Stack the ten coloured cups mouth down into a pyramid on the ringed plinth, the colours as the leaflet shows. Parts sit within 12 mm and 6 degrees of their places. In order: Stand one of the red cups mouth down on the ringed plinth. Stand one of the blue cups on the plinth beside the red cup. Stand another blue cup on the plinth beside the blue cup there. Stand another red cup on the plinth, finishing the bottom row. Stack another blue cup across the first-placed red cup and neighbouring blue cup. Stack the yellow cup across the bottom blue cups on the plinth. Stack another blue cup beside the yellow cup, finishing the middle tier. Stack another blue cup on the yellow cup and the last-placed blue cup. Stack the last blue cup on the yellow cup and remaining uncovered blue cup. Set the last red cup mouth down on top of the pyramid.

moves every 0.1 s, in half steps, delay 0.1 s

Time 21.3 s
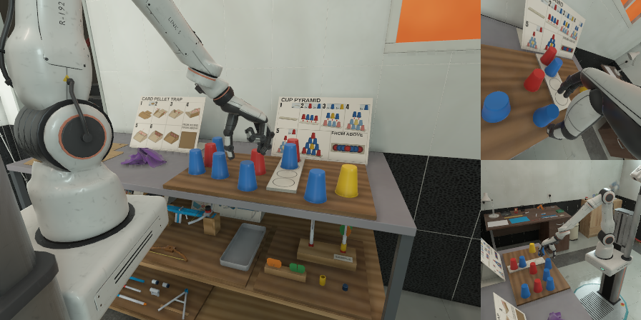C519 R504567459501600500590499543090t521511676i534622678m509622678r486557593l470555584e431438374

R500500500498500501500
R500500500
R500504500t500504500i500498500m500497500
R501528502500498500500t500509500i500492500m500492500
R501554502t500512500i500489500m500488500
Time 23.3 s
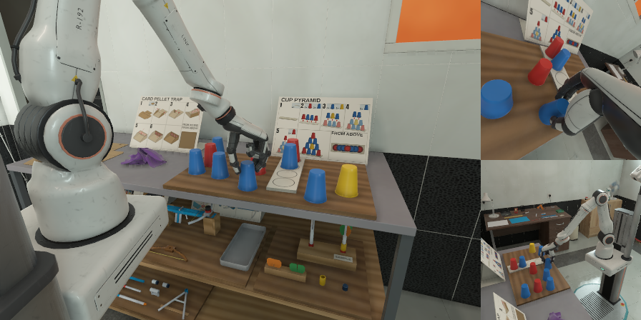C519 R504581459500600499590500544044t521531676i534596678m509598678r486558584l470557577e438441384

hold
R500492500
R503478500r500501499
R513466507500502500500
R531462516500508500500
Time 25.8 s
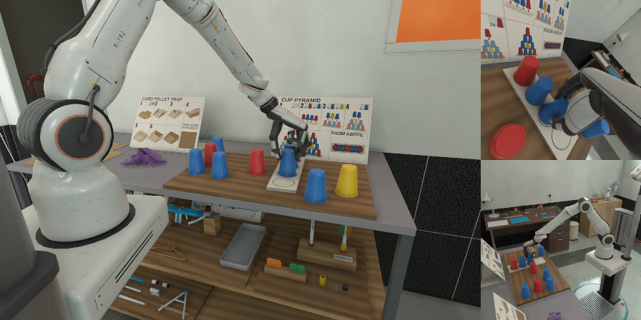C519 R542578480500600499599500516044t521531676i534596678m509598678r486560582l469558575e457455404

hold
Rt500502500i500499500m500498500
R499500498t501500500i500499500m500499500
Rt500499500i500501500m500501500
R499498498t500499500i500502500m500502500
R499494498t500498500i500503500m500503500
R499490498t500497500i500503500m500503500
R499480498t500492500i500512500m500510500r500498503l501498503
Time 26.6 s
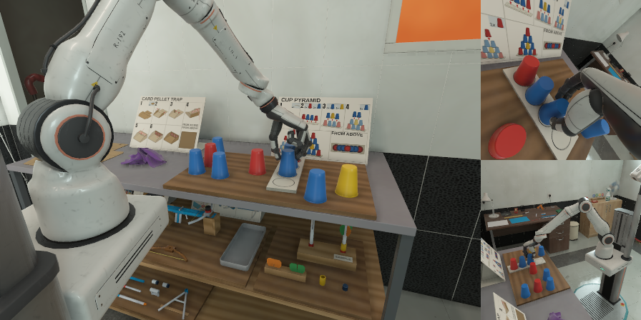C519 R542578480500600499599500516049t521529676i534598678m509600678r486560582l469558575e457455404

R499470498t500487500i500516500m500514500r500496505l501497504
R499458498t501484501i500518500m500517500r500498508l501497505
R497450497i500512500m500512500r500500506l501498504
R491448502500498500500t500496500r500501505l500500502
R479454506500494500500r500500503l500500502
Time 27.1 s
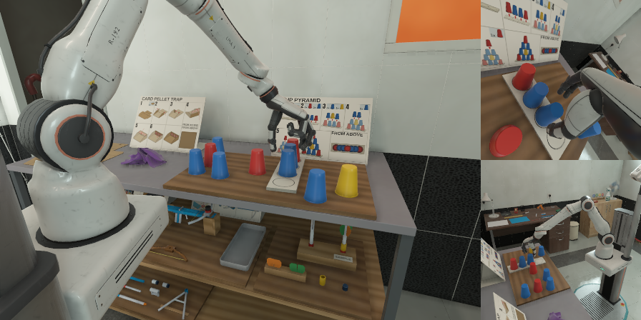C519 R542568480500600500599500516089t521511677i534620678m509621678r486557590l470554581e455452401

R461468516500486500500r500500503l500500502
R444482523498478501500l501500502
R429496529498472501500l501501502
R424506533501472502500
R429514529501474502500l500501501
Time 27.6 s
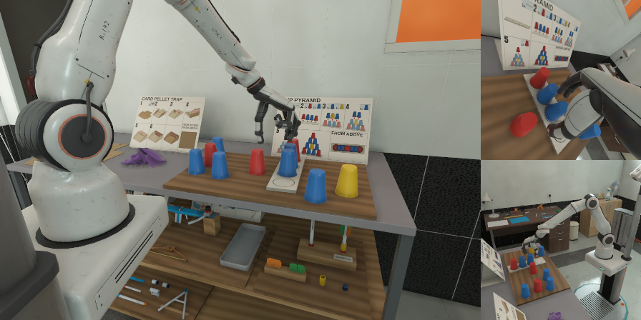C519 R529563486501600499594500534088t521512677i534621678m509621678r486557594l470555584e448448398

R438518525501476502500
R451518519501480502500
R464516513501486502500
R482510507
hold
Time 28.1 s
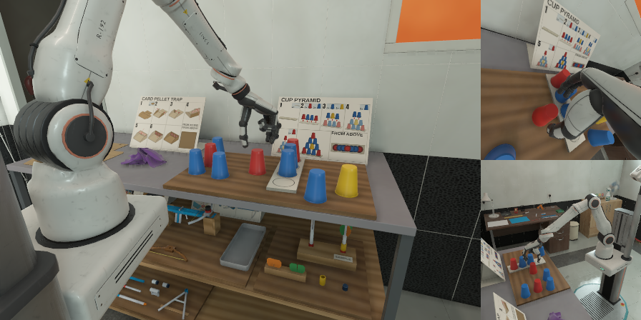C519 R515567493501600499587500550088t521512677i534621678m509621678r486557594l470556584e444447398

hold
hold
hold
R497526497500498500500t500503500i500498500m500497500
R497552497t500509500i500492500m500492500
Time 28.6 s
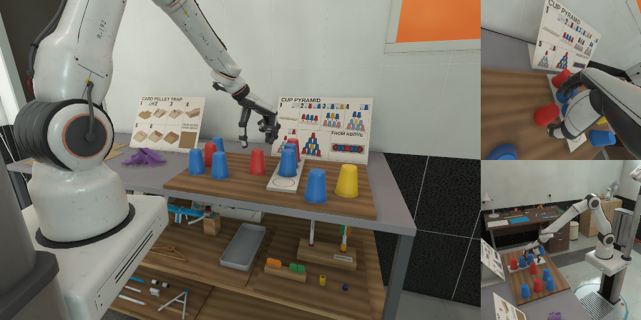C519 R515568493500600500586500550088t521512677i534621678m509621678r486557594l470556584e445447398

R497562497t500512500i500489500m500488500
R499550498t500511500i500488500m500488500
R499530498t500510500i500488500m500488500
R500512497t500509500i500487500m500488500
R500502497t500509500i500489500m500489500
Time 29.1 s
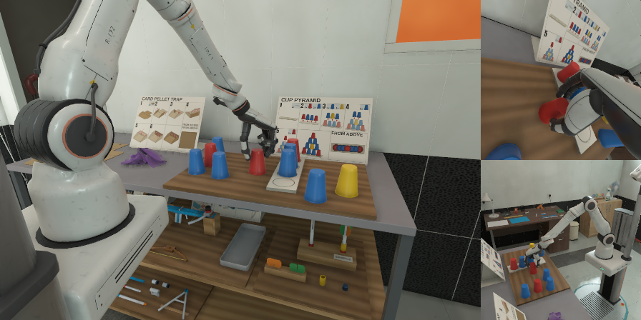C519 R515581493500600499586500551054t521528677i534603678m509603678r486557594l470556584e448451404

Rt500509500m500495500
Rt500500499i500499499m500500499
Rt501504499i499498499m500498499r500501496l500500497
R499496498m500498499r500500496l501500496
R499480493t501506499i499496499m500496499r500500496l501501496
R499462483500504500500t500506499i500495499r500500496l501501496
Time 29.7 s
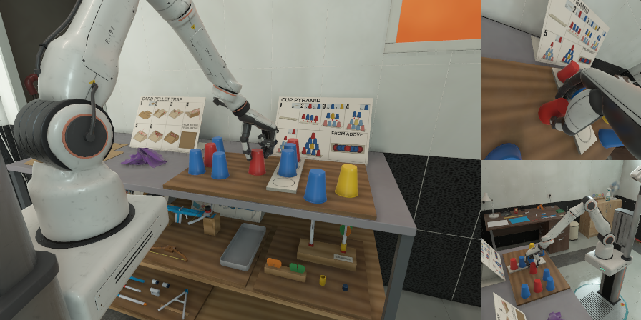C519 R515581493500600499586500551046t521531676i533598678m509598678r486557591l470556582e448451404

R502450458500510500500r500500496
R504448432500516500500r499501496l500501497
R516454415500522500500t500506499r499501496l500501497
R531462411498526501500
R550476416498528501500r500501497l500501498
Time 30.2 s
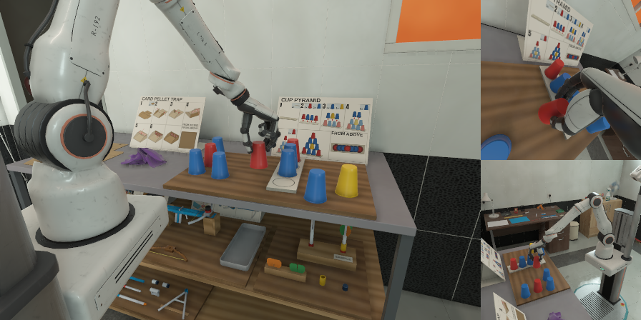C519 R516569480500600500591499540044t521531676i534597678m509597678r486558585l470558576e443444392

R565488427498528501500
R570508443497524500500
R567524459497520500500r500502499
R546536478499514498500
R524536491
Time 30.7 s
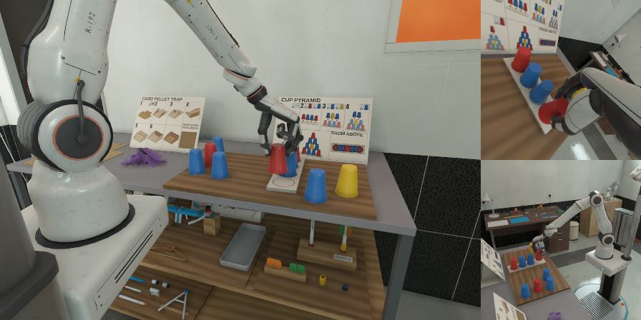C519 R532569462499600500598501519044t521531676i534596678m509597678r486559582l469559574e446444388

R507524497499502498500
hold
hold
hold
R500510500
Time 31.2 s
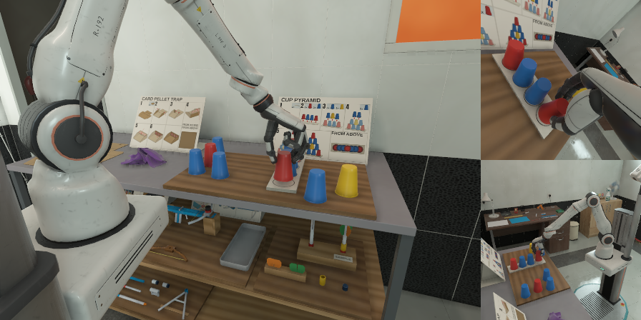C519 R536574461499600500599501515044t521531676i534596678m509597678r486560581l469559574e449446391

R502520499
R502518499
R502510499
R499504498
hold
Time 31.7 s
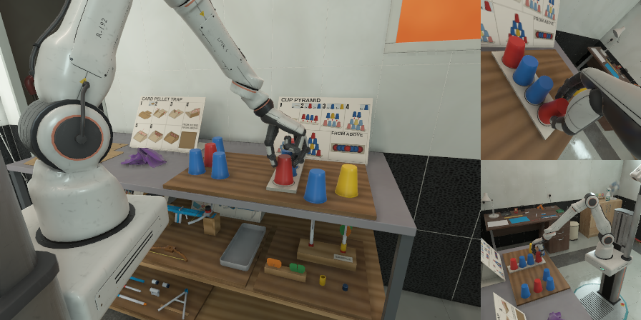C519 R536578461499600500599501516044t521531676i534596678m509597678r486560581l469559574e451447393

hold
hold
R499500498t501505500i500498500m500498500
Rt500502500i500499500m500499500
Rt500499500i500501500m500501500
Ri500501500m500501500
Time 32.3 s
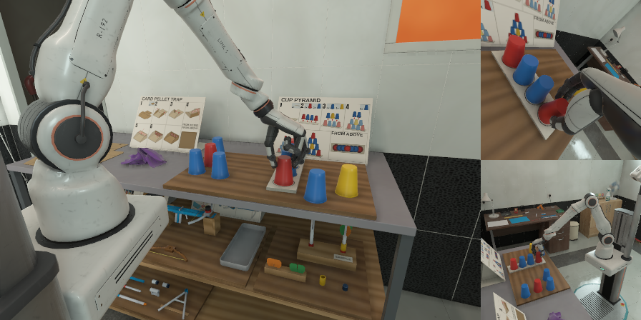C519 R536578461500600500599501516045t521531677i534597678m509597678r486560581l469559574e451447393

R499494498t500498500i500502500m500502500
R499490498t500498500i500503500m500503500
R499480498t500494500i500507500m500507500r500499502l500499502
R499472498t500490500i500512500m500512500l500500504
R499458498t500486500i500516500m500516500r500496505l501498507
